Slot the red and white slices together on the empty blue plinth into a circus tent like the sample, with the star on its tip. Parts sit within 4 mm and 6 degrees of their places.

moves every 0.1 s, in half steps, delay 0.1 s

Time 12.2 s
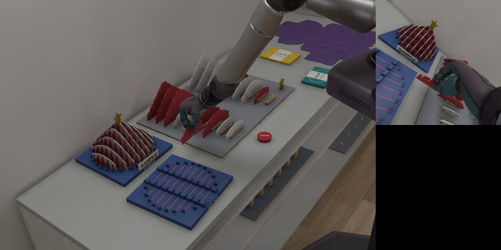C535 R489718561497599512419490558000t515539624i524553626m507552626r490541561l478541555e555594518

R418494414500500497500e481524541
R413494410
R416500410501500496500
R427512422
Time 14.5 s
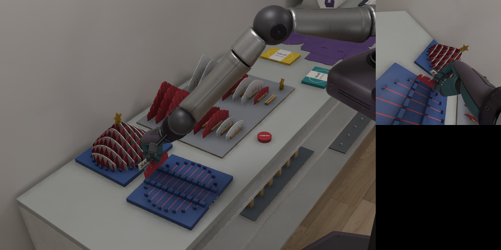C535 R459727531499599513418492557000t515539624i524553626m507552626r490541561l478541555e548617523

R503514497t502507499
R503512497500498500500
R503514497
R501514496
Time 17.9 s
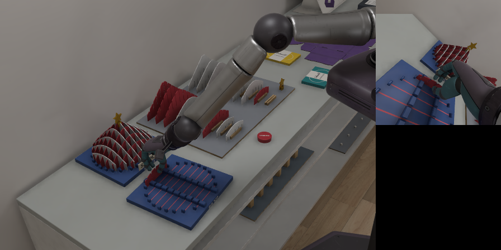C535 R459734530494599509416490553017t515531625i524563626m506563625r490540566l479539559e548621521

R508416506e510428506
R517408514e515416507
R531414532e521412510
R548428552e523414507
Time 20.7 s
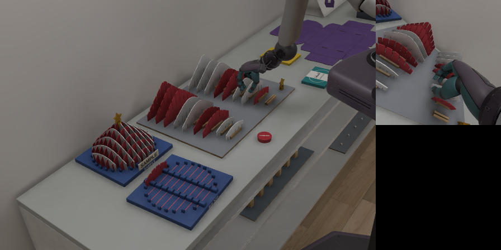C535 R543722627488599510420484558017t515531625i524563626m506563625r490540566l479539559e584589598

R578526585
R565528571499502502500
R546526547499502502500
R528522529
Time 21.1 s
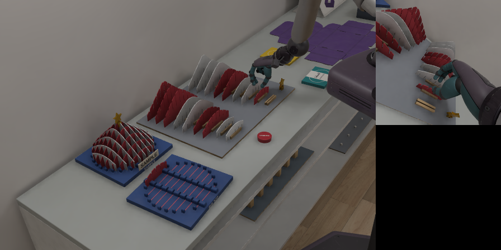C535 R556727642487599510421484559017t515531625i524563626m506563625r490540566l479539559e598594609

R514516512
hold
hold
hold
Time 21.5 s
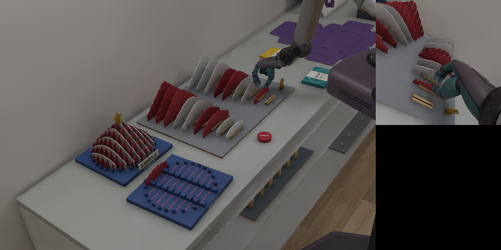C535 R558730644487599510422484560017t515531625i524563626m506563625r490540566l479539559e601597612

hold
R501498498
hold
R500498497
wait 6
R502512501
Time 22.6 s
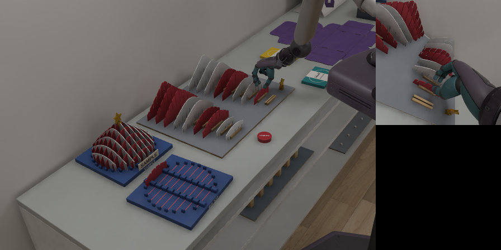C535 R558729644487599510422484560017t515531625i524563626m506563625r490540566l479539559e601597612

R502524501502500501500
R502534501
R501532498
R501528498
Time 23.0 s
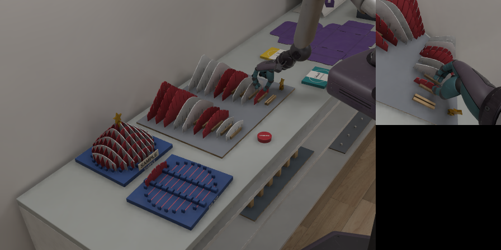C535 R558734644486599510422483560017t515531625i524563626m506563625r490540566l479539559e600600613

R501520498
R503512500
hold
hold
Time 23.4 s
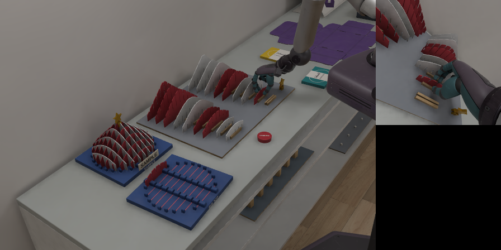C535 R558737644486599510422483560017t515531625i524563626m506563625r490540566l479539559e599604614

Rt500506500i500494500m500495500
hold
Rt500505500i500493500m500495500
Rt500505500i500493500m500495500
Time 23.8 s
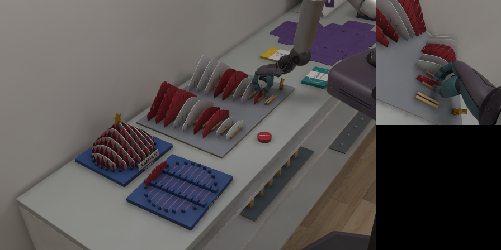C535 R558737645486599510422483560007t515536625i524558626m506559625r490540566l479539559e599605614

Rt500505500i499493500m500495500
Rt500505500i499495499m500495500
R501498498t500502499m500499499
R501492498t501506498i499497499m500499499r500501498l500500499
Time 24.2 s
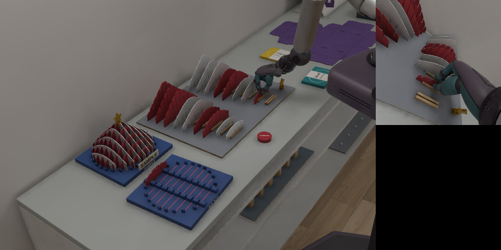C535 R558737645486599510422483560000t515538625i524552626m506554626r490540566l479539559e599605614

R501484498r500500497l500500498
R501474498r500500497l500500497
R501470498t501506498i500499499r500500497
R501472498
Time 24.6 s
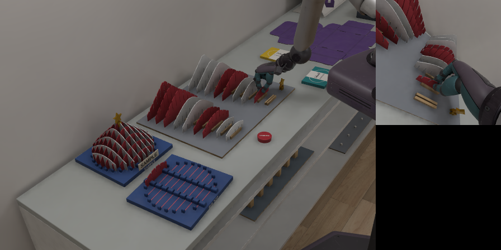C535 R558735644486599510422483560000t515538625i523551626m506553625r490540563l478539557e600603614

R501478498
R502484501i501501500m500498499r500501499l501501499
hold
hold
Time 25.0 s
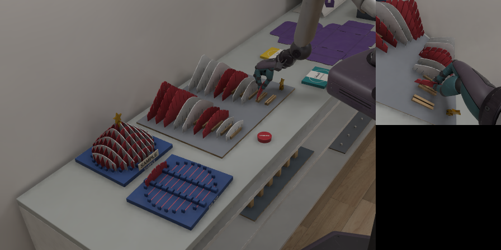C535 R558731645486599510422483560000t514538625i524549625m506554625r490541561l479540556e600599613

hold
R501502498
R501500496
R495482485
R489460470501502498500
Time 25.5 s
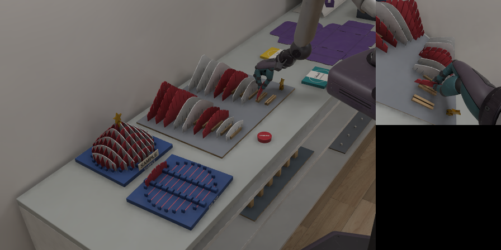C535 R557731644486599510422483560000t514538625i524549625m506554625r490541561l479540555e600599613

R477448441
R465450415500502497500
R456462391500502497500
R449472381500502497500
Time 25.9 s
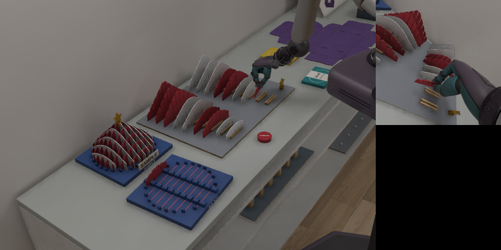C535 R553723634487599511422484561000t514538625i524549625m506554625r490541561l479540555e595591607

R447484374500502497500
R446490372500502497500
R447496371501502496500
R447498371
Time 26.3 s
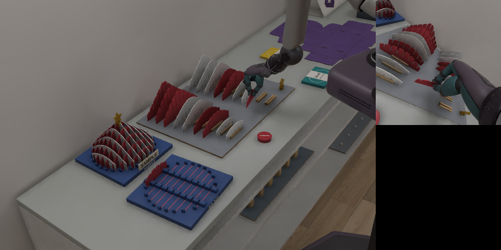C535 R544720612489599511423485562000t514538625i524549625m506554625r490541561l479540555e582586594

R447498371501502496500
R449496372
R449496372500502497500
R447496374500502497500
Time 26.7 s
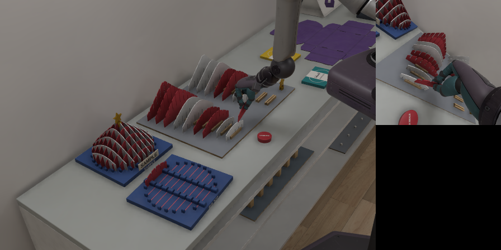C535 R534720590491599511423486562000t514538625i524549625m506554625r490541561l479540555e569586578

R446498372500504497500
R446498372
R447498371500502497500
R449496372501502496500
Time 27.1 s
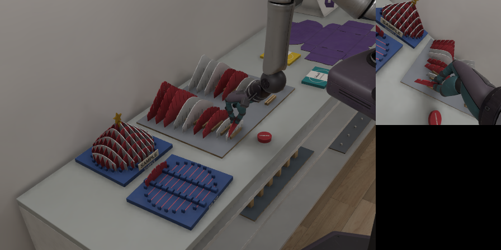C535 R524720568493599511424488564000t514538625i524549625m506554625r490541561l479540555e561585560

R449496372t503507498
R447496371500502497500
R447496371500502497500
R447496371500502497500
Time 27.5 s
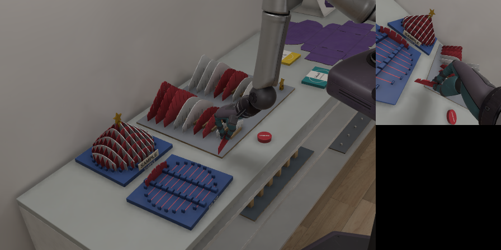C535 R516720549495599512424489564000t515538625i524549625m506554625r490541561l479540555e557586543

R449500372500502497500
R449504372500502497500
R451510376500502497500
R452518383500502497500
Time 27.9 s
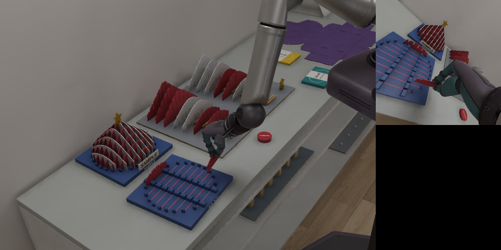C535 R505720524497599512425490566000t515538625i524549625m506554625r490541561l479540555e555590531

R461528404500502497500
R470534427
R484534454
R493528478
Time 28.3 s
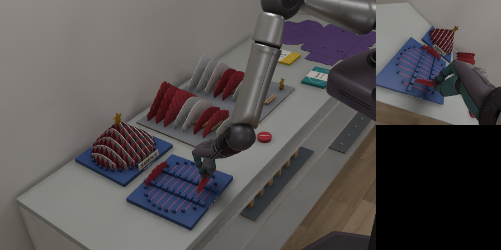C535 R499725508499599512426492567000t515538625i524549625m506554625r490541561l479540555e552600522

R499516492
hold
hold
hold
hold
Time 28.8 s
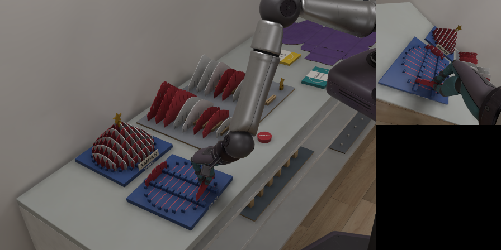C535 R498728506499599512426491566000t515538625i524549625m506554625r490541561l479540555e551604520

hold
hold
R502500501
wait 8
R504502498500506500500
R505506497500510500500
R505508497
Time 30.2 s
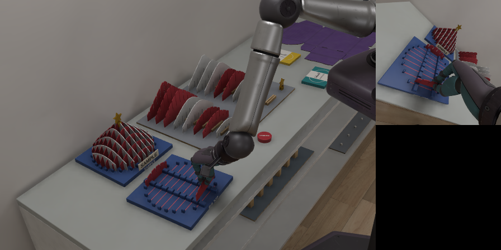C535 R498729506499599512427492568000t515538625i524549625m506554625r490541561l479540555e551604520

R503508497
R501510498
R500512497
R500514497
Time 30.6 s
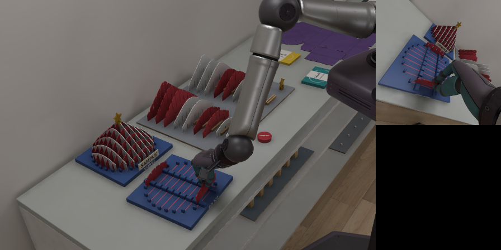C535 R498730506500599512429492570000t515538625i524549625m506554625r490541561l479540555e551606519

R498514496
R498512493
R497506492500500497500
R497502492
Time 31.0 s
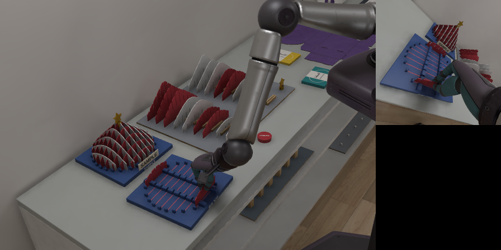C535 R498733505500599512429492570000t515538625i524549625m506554625r490541561l479540555e550609519

R497500495497500497500
R498504499492500501500
R502506504489500504500
R505510507488500505500
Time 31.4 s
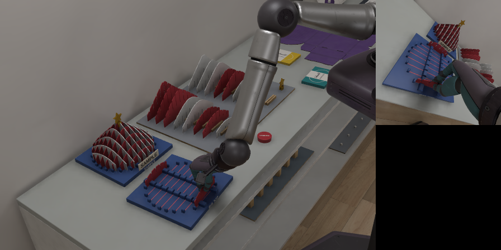C535 R497733504501600509429494570000t514538625i524549625m506554625r490541561l479540555e550610519

R506508508489500507500
R506506505
R504502501495500503500
hold
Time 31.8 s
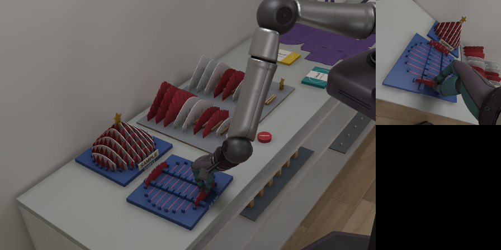C535 R497735505498600504429496570000t514538625i524549625m506554625r490541561l479540555e550609521

R502498501
hold
Rt501505499
Rt500502499m500499499
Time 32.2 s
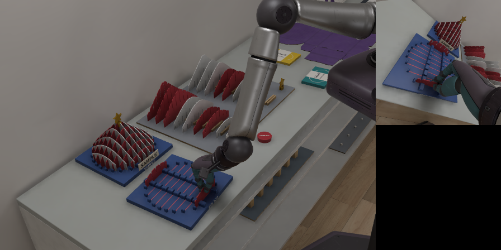C535 R497735505498600503429496570000t514538625i524549625m506554625r490541561l479540555e550609522

Rt500499500m500501500
Rt500497500i500504501m500504500
Rt501496500i500506501m500506500
Rt501492499i501517500m500507500r500500502l500500502
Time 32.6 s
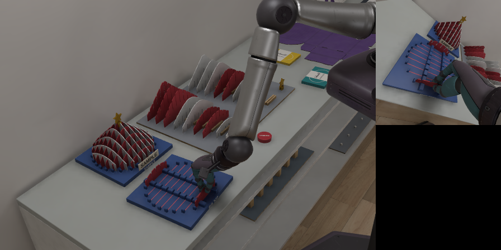C535 R497735505498600503429496570002t514535625i523549625m506555625r490541561l479540555e550609522

Rt501494499i500517499r500499503l500499503
Rt500498500i500510499m500503501r500499503
Rt500501500i500502500r500500502l500499502
Rr500500502
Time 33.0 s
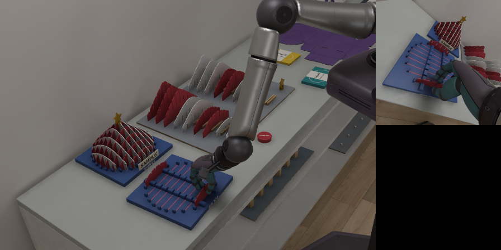C535 R497735505498600503429496570019t515529624i523564625m506562625r490540564l479539558e550609522

Rl500500501
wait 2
R503498500
R503496500
R503488500
R502476501
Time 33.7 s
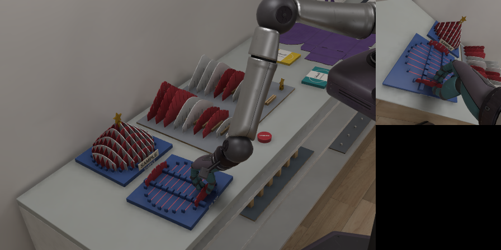C535 R497735505498600503429496570017t515530624i524563626m506562626r490540566l478539559e550609522

R502456507
R505438515e514446512
R507430535502498501500
R510434559
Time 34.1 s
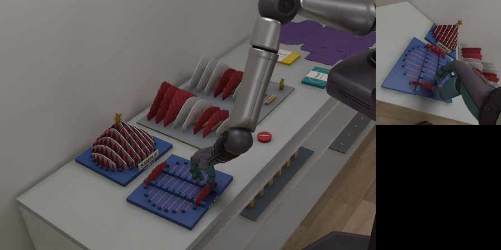C535 R498727507497600503429496570017t515530624i524563626m506562626r490540566l478539559e551603523

R514448585503496503500
R517460609503496503500
R521476623505496504500
R520488630505496504500
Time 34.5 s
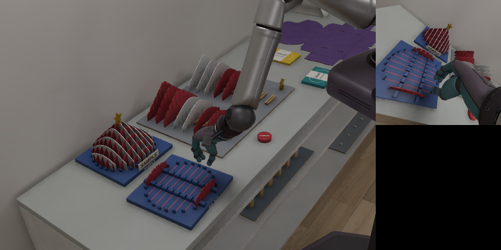C535 R500719522496600504427494568017t515530624i524563626m506562626r490540566l478539559e554592530

R520498630503496505500
R522502632502494504500
R522504632502494504500
R522506632503494503500
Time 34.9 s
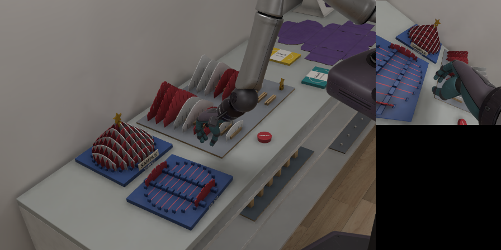C535 R502718544493600506425491566017t515530624i524563626m506562626r490540566l478539559e556588541

R523506630505496504500
R522506629505496504500
R523506630503496505500
R522508629503494505500
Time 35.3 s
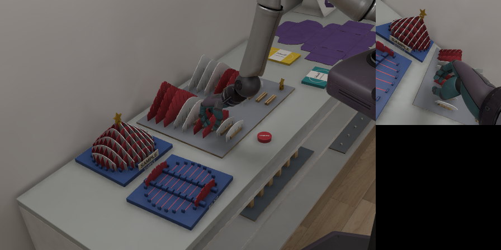C535 R506719567491599508424488564017t515530624i524563626m506562626r490540566l478539559e558587554

R520508628503494505500
R519510619
R518512602502496504500
R516514582
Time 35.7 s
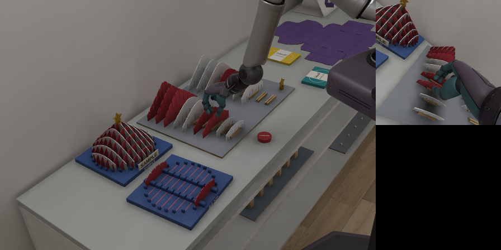C535 R509721589488599509422485561017t515530624i524563626m506562626r490540566l478539559e562589569

R512512557503498503500
R507512535
hold
hold
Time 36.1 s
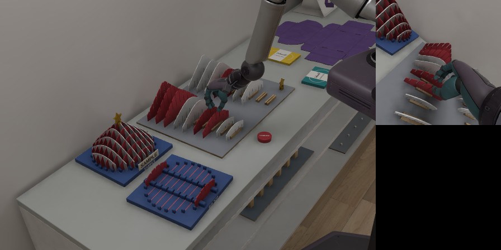C535 R510724598487599510422484560017t515530624i524563626m506562626r490540566l478539559e565593578

R502498501
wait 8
R503498497
hold
hold
R503498500
hold
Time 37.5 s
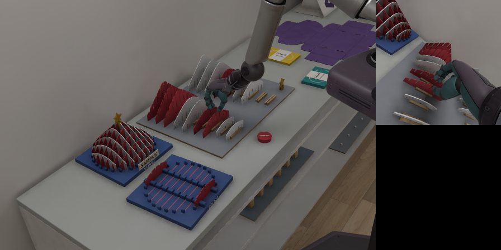C535 R510724599487599510422483560017t515530624i524563626m506562626r490540566l478539559e565593578

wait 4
R503510500499498502500
R504522498
R504530498
R504532498
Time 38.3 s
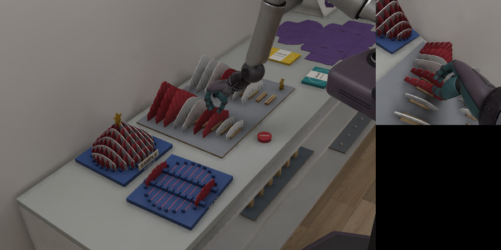C535 R510727599487599510421483559017t515530624i524563626m506562626r490540566l478539559e565595580

R501526498
R503520500
R503510500
hold
